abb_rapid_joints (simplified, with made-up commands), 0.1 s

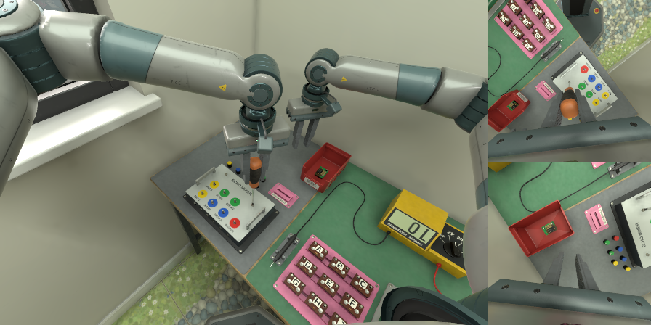R joints 84 51 -87 102 -94 89 -128, 605 -312 123, 0 0 -100, 1 100 0, 30. L joints 103 2 -100 106 -80 77 -75, 456 -112 186, 0 0 -100, -5 100 0, 29. Torso joints 706. Base. Head -12 49. Camera 132 -18 629, 64 -13 -75, -21 -98 0
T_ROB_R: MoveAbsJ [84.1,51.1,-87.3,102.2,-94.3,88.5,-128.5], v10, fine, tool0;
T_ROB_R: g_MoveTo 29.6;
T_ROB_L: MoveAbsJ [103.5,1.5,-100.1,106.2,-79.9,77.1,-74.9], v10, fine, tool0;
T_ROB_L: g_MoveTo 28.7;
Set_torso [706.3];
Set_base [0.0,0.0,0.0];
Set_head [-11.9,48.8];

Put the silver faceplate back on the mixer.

T_ROB_R: MoveAbsJ [84.1,51.1,-87.3,102.2,-94.3,88.6,-128.5], v10, fine, tool0;
T_ROB_L: MoveAbsJ [101.3,1.6,-98.5,106.0,-81.6,79.0,-113.5], v100, fine, tool0;
T_ROB_L: g_MoveTo 0.0;
Set_base [0.0,0.1,0.0];
Set_head [-11.8,48.7];
